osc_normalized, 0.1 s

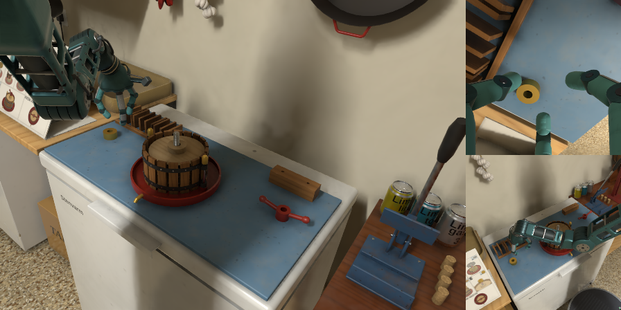R 551 249 114, 5 1 -100, -99 16 -5, 56, tips 0 -36 152, 32 18 153, -32 18 153. Base. Camera -188 -418 611, 78 30 -54, 41 -91 8

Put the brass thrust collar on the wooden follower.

[0.020, 0.103, -0.053, 0.016, -0.027, 0.082, 0.23, 0.000, 0.000, 0.000, 0.000, 0.000, 0.000, 0.000, 0.000, 0.000, 0.000, 0.000, 0.000]
